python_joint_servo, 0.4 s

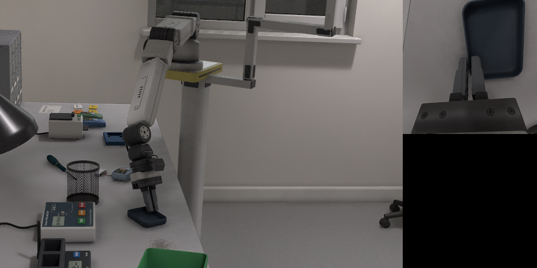R joints -12 87 46 36 33 -74, 731 200 20, 24 39 -89, 85 -53 0, 5. Camera 2176 880 666, -90 -35 -27, -37 93 6
arm.servo_j([-0.217, 1.512, 0.802, 0.635, 0.584, -1.291])
arm.gripper.move(0.005)

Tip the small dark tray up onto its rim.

arm.servo_j([-0.221, 1.505, 0.807, 0.604, 0.583, -1.274])
arm.gripper.move(0.000)
